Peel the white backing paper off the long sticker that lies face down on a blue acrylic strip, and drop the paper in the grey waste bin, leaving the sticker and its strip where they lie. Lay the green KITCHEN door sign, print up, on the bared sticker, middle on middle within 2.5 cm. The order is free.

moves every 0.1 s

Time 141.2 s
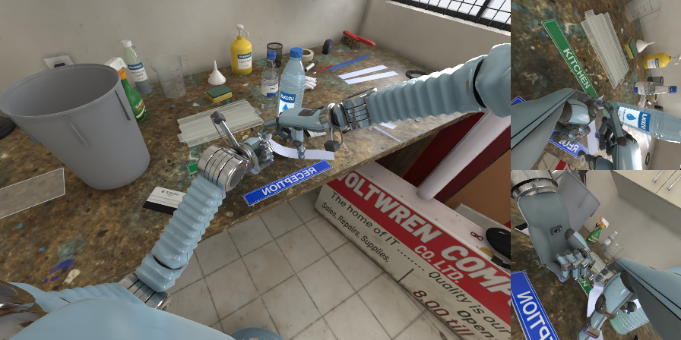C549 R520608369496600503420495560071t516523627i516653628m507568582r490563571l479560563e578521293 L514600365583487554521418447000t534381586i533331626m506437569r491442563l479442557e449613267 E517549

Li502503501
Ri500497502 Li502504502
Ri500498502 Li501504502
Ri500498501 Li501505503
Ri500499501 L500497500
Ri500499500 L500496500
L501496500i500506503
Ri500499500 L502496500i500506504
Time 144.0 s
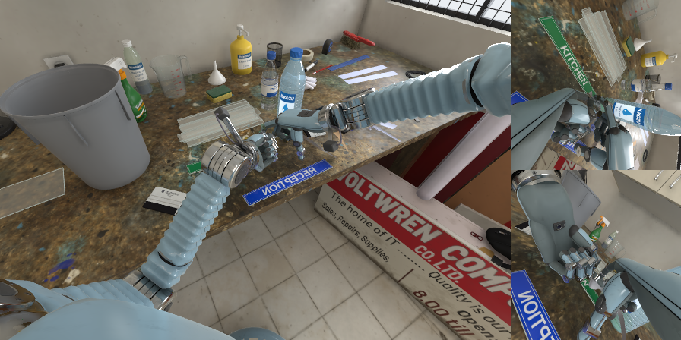C549 R520609369497600502420497561073t516523627i516657626m506568582r490563571l479560563e577521293 L516597365583486554521418446000t534381586i531336629m506437569r491442563l479442557e451612269 E517549

hold
Li504492495
Ri501491503 Li504493495
Li504493495
hold
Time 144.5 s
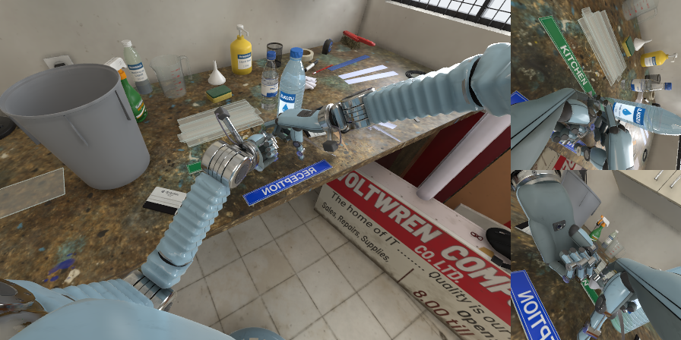C549 R520609369497600502420497561073t516523627i516656627m506568582r490563571l479560563e577521293 L516597365583485554520418446000t534381586i531334628m506437569r491442563l479442557e451612269 E517549

Ri501491504
hold
Ri501490504 Li504493494
hold
L496504501
L497506500i504492495
L497507499
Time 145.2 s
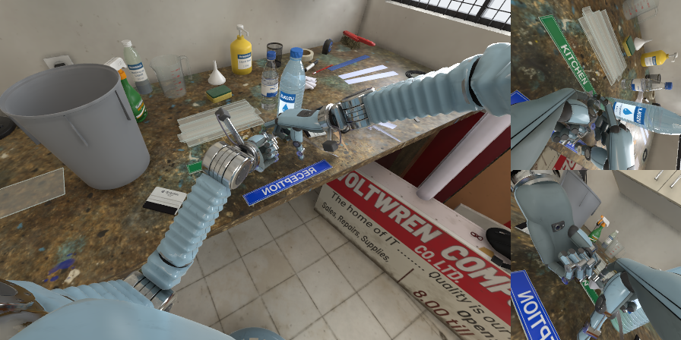C549 R520609369497600502420497561073t516523627i516655628m506568582r490563571l479560563e577521293 L517597365583485554520418446000t534381586i532333627m506437569r491442563l479442557e451612268 E517549

L497507499i504493495
L496506499
L495506498i504493496
Ri501492502 L494505498i504493496
L494504498
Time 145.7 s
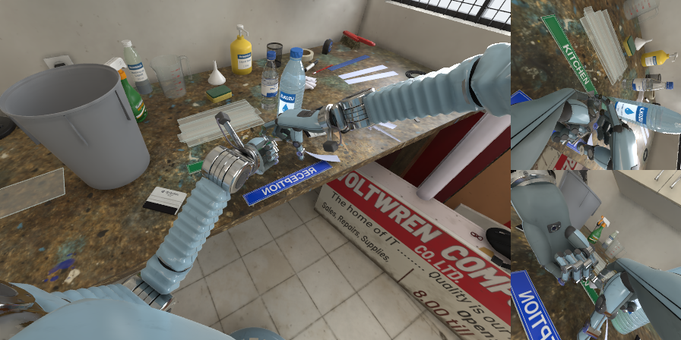C549 R520609368497600502420497560072t516523627i518654628m506568582r490563571l479560563e577521293 L517598364583485553520418446000t534381586i533332627m506437569r491442563l479442557e451613267 E517549

L493504499i503495496
Ri499494502 L493504499i503495496
L493504499i503495496
hold
Li502495496
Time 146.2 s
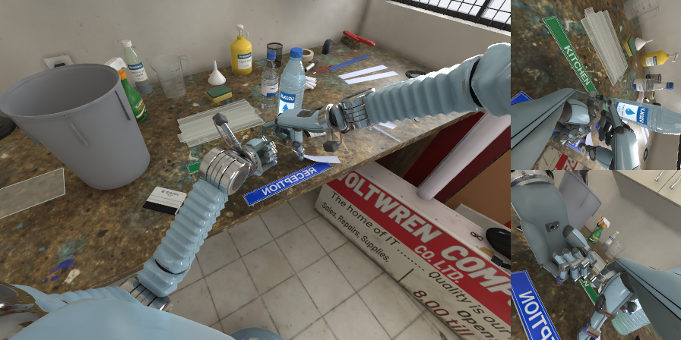C549 R520609368497600502420497560072t516523627i517654628m506568582r490563571l479560563e577521293 L516598363583485553520418446000t534381586i533333627m506437569r491442563l479442557e450613266 E517549

Ri498494502
Ri498495501
Li503495497
hold
hold
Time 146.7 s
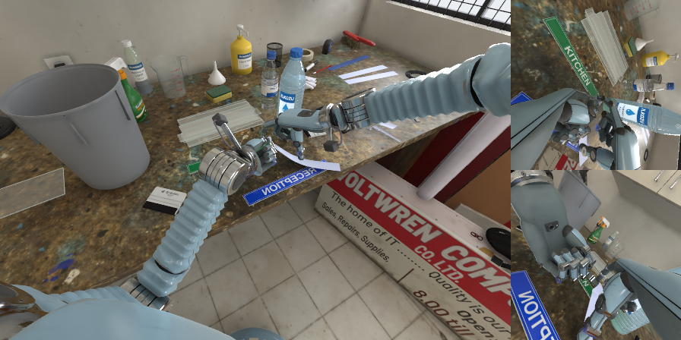C549 R520609369497600502420496560072t516523627i515655627m506568582r490563571l479560563e577521293 L515599363583485553520418446000t534381586i532331626m506437569r491442563l479442557e450613266 E517549

Li502498498
Ri500495502 L497502500i502499499
hold
Li502500500
Ri501496502
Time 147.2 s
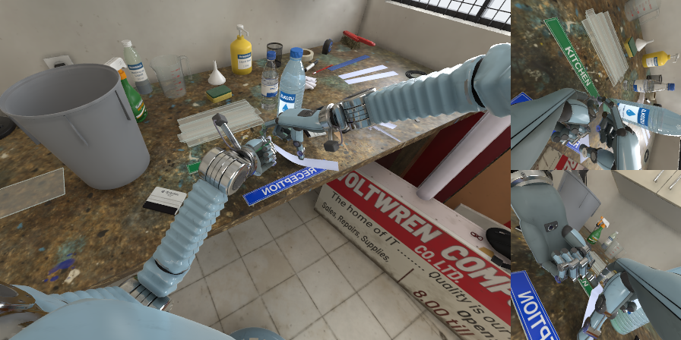C549 R520609369497600502420496560072t516523627i515654627m506568582r490563571l479560563e577521293 L515599363583486554521418446000t534381586i532330625m506437569r491442563l479442557e450613266 E517549

Li502501501
Li502502501
Ri501496502 Li502502501
Ri501497502 Li502502501
hold
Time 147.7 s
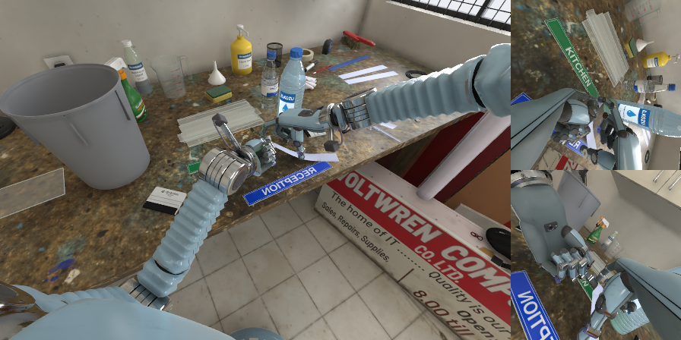C549 R520608369497600502420496560072t516523627i517655628m507568582r490563571l479560563e578521293 L515599363583486554521418447000t534381586i532332626m506437569r491442563l479442557e450613266 E517549

Li502502501
hold
Ri500497501
Li502501501
hold
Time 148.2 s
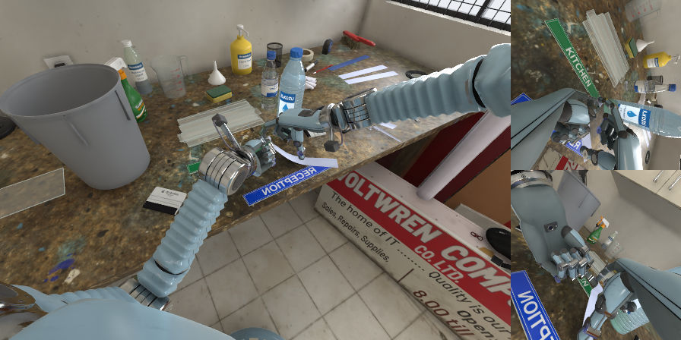C549 R520608369497600502420496560072t516523627i517655628m506568582r490563571l479560563e578521293 L515599363583486554521418447000t534381586i532333627m506437569r491442563l479442557e450613265 E517549

Ri499497501 Li502501501
hold
hold
hold
R498501497 L499500499
R496503494i500498501 L498501497i502501500e495500498
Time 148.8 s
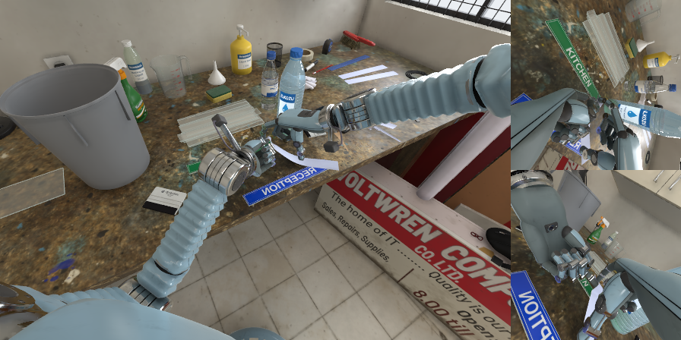C549 R520609368497600502420496560072t516523627i515655628m506568582r490563571l479560563e578521293 L514600363583486554521418447000t534381586i532333627m506437569r491442563l479442557e449613265 E517549

R492505490i501498501 L495503493
R489507487 L491505489
R486508484 L489507487
R486509483 L488508486
R486509483i501497501 L486509485
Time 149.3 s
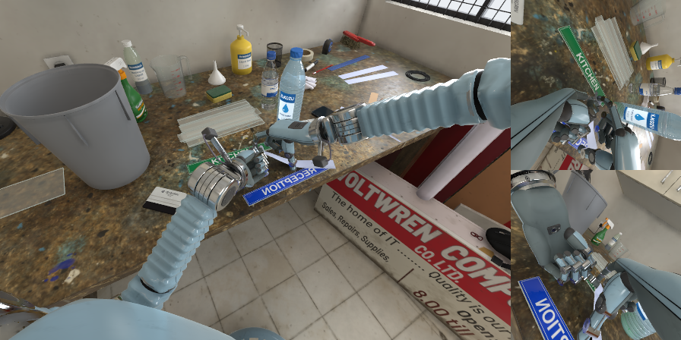C549 R514613361497600502420496561073t516523627i516655627m506568582r490563571l479560563e580522292 L509603356583487554522418447000t534381586i532334627m506437569r491442563l479442557e445614258 E517549

R486508484 L485509486e483500480
R488507486i502497501 L486508488e484499483
R490506489 L488507491e487499486
R494504492 L491505494
R497503495 L493504497i502498499
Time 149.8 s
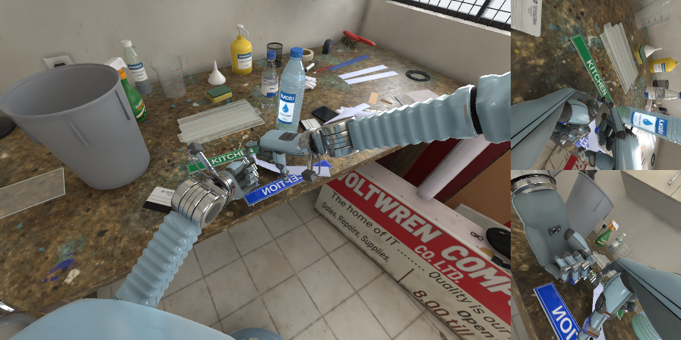C549 R508616355497600502420496560073t516523627i517657627m506568582r490563571l479560563e582526291 L503607351583486554521418447000t534381586i532335628m506437569r491442563l479442557e438614250 E517549

R499501498 L495503500
Ri500495502 L496502501
hold
L498499500i501500500
L499499500
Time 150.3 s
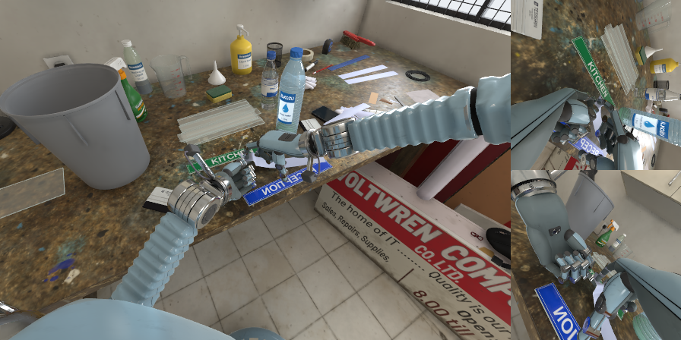C549 R508616355497600502420496560072t516523627i517655627m506568582r490563571l479560563e582526291 L502608351583486554521418447000t534381586i532332627m506437569r491442563l479442557e436614249 E517549

hold
Ri499497501
hold
R500500499
R500499499 L500500499
R500496499 L500501499i501501501
R500492500 L499502499i500502501
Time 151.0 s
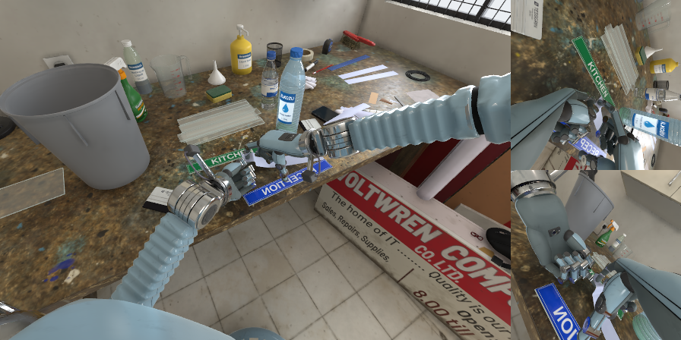C549 R508615354497600502420496560072t516523627i516654628m506568582r490563571l479560563e582525291 L502608351583486554522418447000t534381586i533332627m506437569r491442563l479442557e436614248 E517549

R500488500i500500501 L498503498
R500485500i500502500 L496503495i499500500
R500484500i500503499 L493502492
R500487499 L489501489
R500492499 L486500487
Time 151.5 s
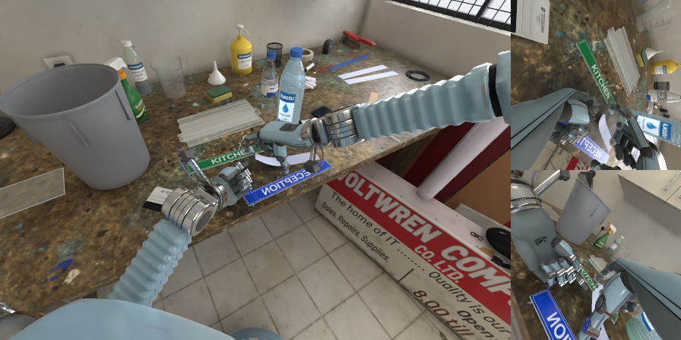C549 R508608355497600502420496560072t516523627i516655628m506568582r490563571l479560563e582519290 L499609348583486554522418446000t534381586i532333627m506437569r491442563l479442557e434613244 E517549

L485499485e484494483
L485497484e483493483
R499499500 L488497487e487494486
L491497491
R500500500 L495497495
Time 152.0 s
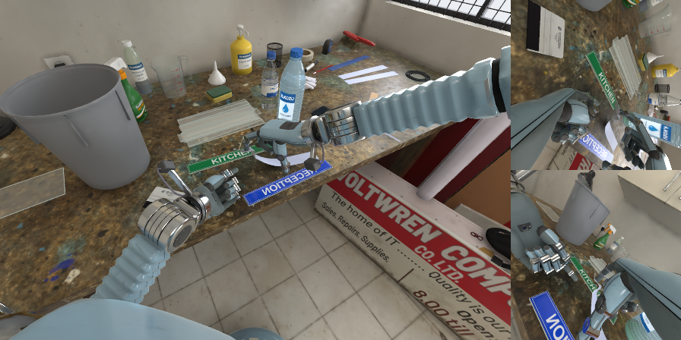C549 R508607355497600502420496560073t516523627i516655628m506568582r490563571l479560563e581518290 L492608341583486554522418446000t534381586i532333627m506437569r491442563l479442557e427610236 E517549

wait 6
L500500500
hold
hold
Rt511508502i501506497m500501504r500500501
Rt542533498i504514493m499513530r500500514l500500502
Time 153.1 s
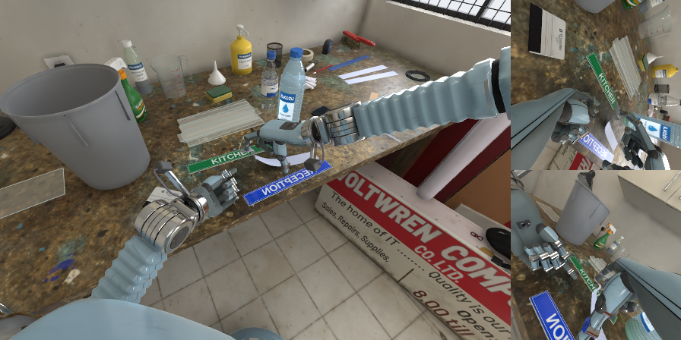C549 R508607355497600502420496560073t516523627i516655627m507568582r490563571l479560563e581518290 L491608340583486554522418446000t534381586i532333627m506437569r491442563l479442557e426610236 E517549

Rt561564478i509536476m497567555r497534553l498509529
Rt548585451i510535474m498632520r491600550l487553550
Rt502585438i509529471m499631476r491635502l479600525
Rt482555456i505514482m501579454r493605464l477603481
Rt481524481i502507489m501514486r499537474l487554474
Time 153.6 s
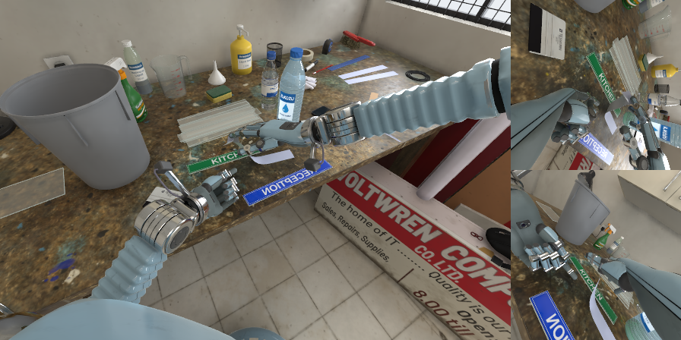C549 R508607355497600502420496560058t571632567i528701592m504712601r481693605l459655601e581518290 L491608340583486554522418446000t534381586i532333627m506437569r491442563l479442557e426610236 E517549

Rt490506497i501500501r500506492
Rt493498508i502492512m500453536r502478520l501496504
Rt489492516i503477528m501386525r506414532l506459525
Rt482486519i503474528m501364469r509369492l517406512
Rt478486514i502479520m501405439r507391443l520399470
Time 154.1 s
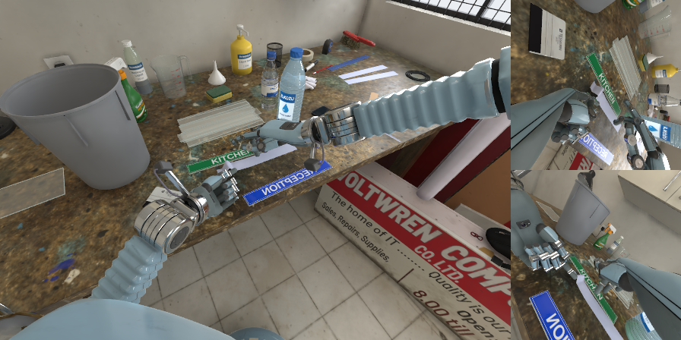C549 R508607355497600502420496560000t552630578i532683614m505594626r487608629l472622612e581518290 L491608340583486554522418446000t534381586i532333627m506437569r491442563l479442557e426610236 E517549

Rt484491507r503449438l506435447
Rt493495502i499490507r501492469
Rt497497501i499493505m500499491r500499492l505499489
Rt498498501m500500493r500501494l502501495
R501501500501500502500m500501495r500500497l501500497 L500500498502503505500
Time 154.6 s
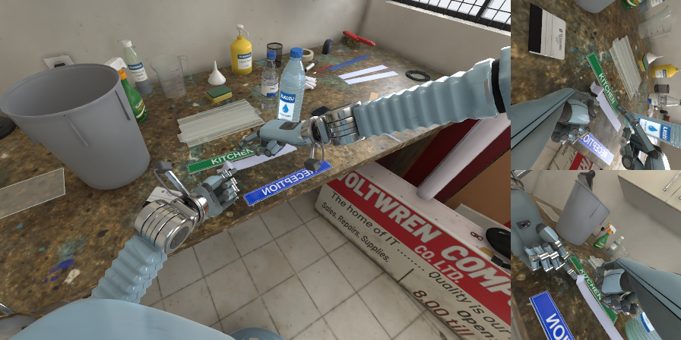C549 R508607355497600502420496560000t535620585i532667627m506562571r490558565l479557560e581518290 L491608340583486554522418446000t534381586i532333627m506437569r491442563l479442557e426610236 E517549

R503502500503501503500r500500498 L501499496505506511500
R505503499503501504500r500500499l501500499 L501498495507507514500
R505503500503501504500 L501498495507507515500
R504503500504501504500 L500498496507508515500e484493508
R504503500504502504500 L500499496507508515500e482491509
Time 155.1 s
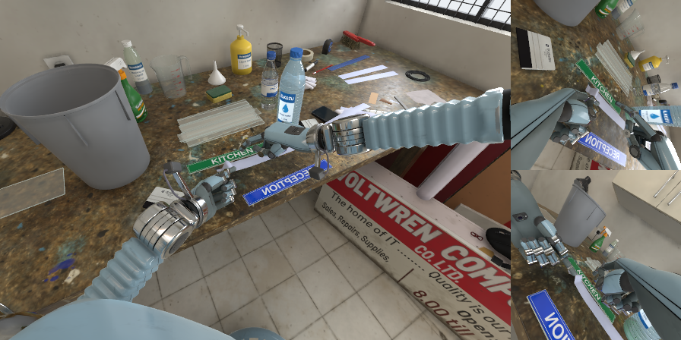C549 R510609355490599508422488561000t535619586i532667627m506563569r491558563l479557557e590528287 L492608338591503542533432434000t534381586i532333627m506437569r491442563l479442557e420607238 E517549

R504504499504502504500 L500499496507508514500
R504504499503501505500 L500499496507508514500
R504505500503501505500 L500499496507508515500
R504505501504501504500 L499500497507508515500
R503506500504501504500 L498500498506508514500
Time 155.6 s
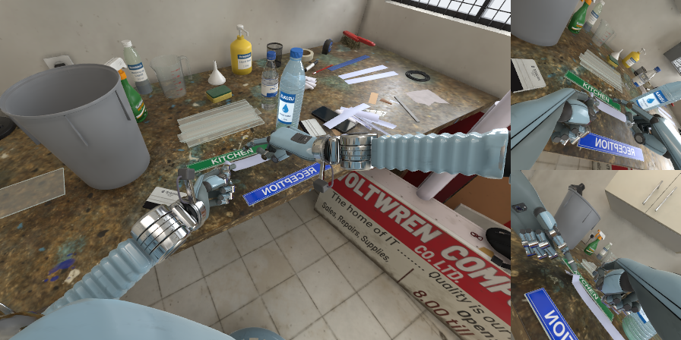C549 R511611355483597515425477562000t535619586i532667627m506563569r491558563l479557557e597541282 L491609335592524530538452421000t534381586i532333627m506437569r491442563l479442557e412603242 E517549

R503506499504501504500 L498501498506507514500
R504506499503501504500 L498501499507507515500e486490510
R504507500503502504500 L497501499507508515500
R502508500504502505500 L496502500507508514500
R502508499504501504500 L496503500507508514500
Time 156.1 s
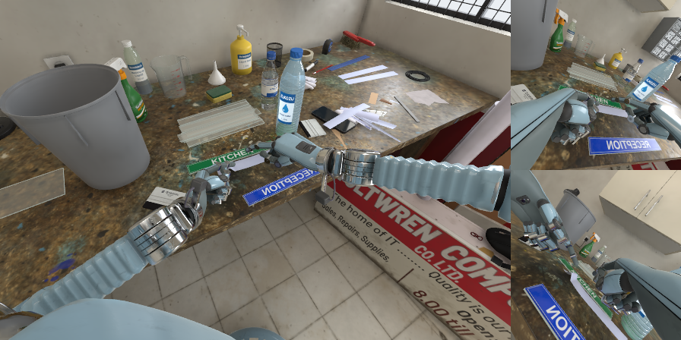C549 R513614356477595521428469562000t535619586i532667627m506563569r491558563l479557557e601555276 L490611334587544522537471412000t534381586i532333627m506437569r491442563l479442557e405597247 E517549

R502508499504501504500 L496503500507508515500
R502509499504501504500 L496503501506508515500
R502511499503501504500 L495504502506507514500
R502511500503501504500 L495504501507507514500e489488509
R501513499503501503500 L494504501507508514500
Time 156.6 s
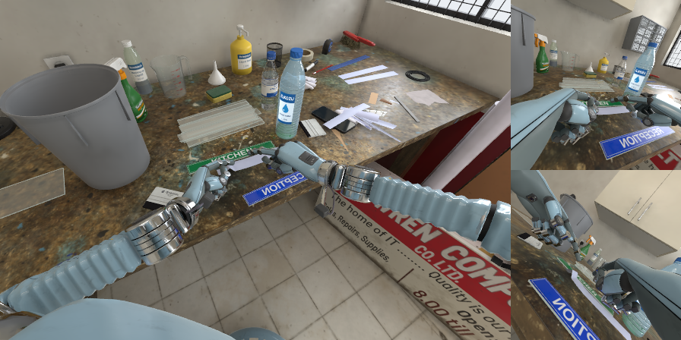C549 R514620356470591528432459561000t535619586i532667627m506563569r491558563l479557557e600568269 L486614335573566517527494404000t534381586i532333627m506437569r491442563l479442557e399591251 E517549

R500515499502501502500 L494504502507508514500
R500516500 L494505502507508515500
R500515500 L494506503507508515500
R500514500 L493506503506507514500
R500512499 L493506502506507514500
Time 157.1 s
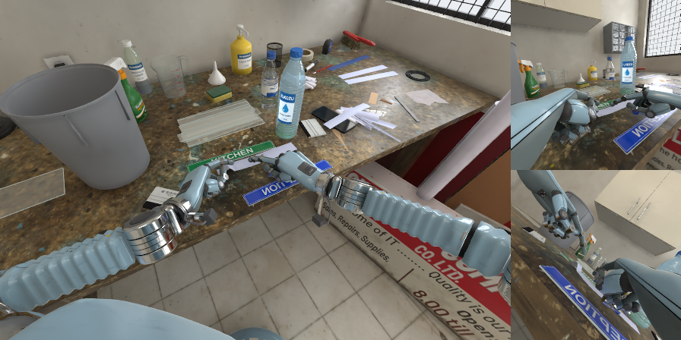C549 R514627356468590530433456561000t535619586i532667627m506563569r491558563l479557557e597576267 L483617336557580516513511401000t534381586i532333627m506437569r491442563l479442557e394585255 E517549

R500509499 L493506502507508515500e493487508
R500506500 L493507503507508515500e493487508
R500506500 L493507503507508514500e494488507
R500508500 L493507503507507514500
R500508500 L494506502506506513500
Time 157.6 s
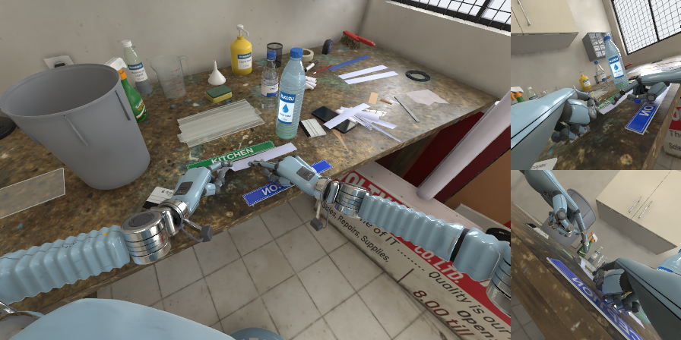C549 R514632356468590530433456560000t535619586i532667627m506563568r491558563l479557557e595578266 L477622338534592522491526404000t534381586i532333627m506437569r491442563l479442557e391578259 E517549

R500508499 L496505502505506511500
R501509499m500499502 L496504502503505508500
R501510499 L497503502502503506500
L499502501
hold
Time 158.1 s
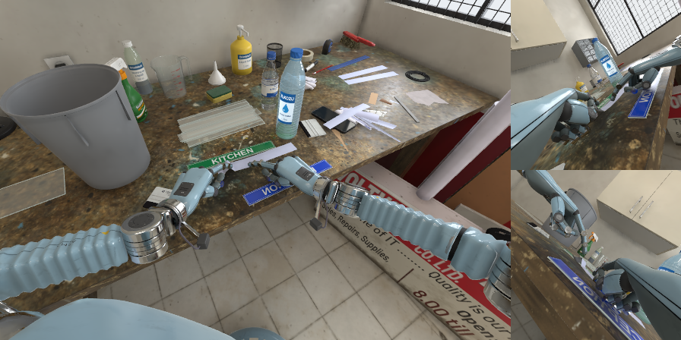C549 R514632356469590530433457560000t535619586i532667627m506564566r491558563l479557557e595578267 L475624339522594525480530407000t534381586i532333627m506437569r491442563l479442557e390576261 E517549

L500500500500500500500
Rm500498504
R501509499
R501499499
R501486499m500498505
R497480499497499498500m501498503
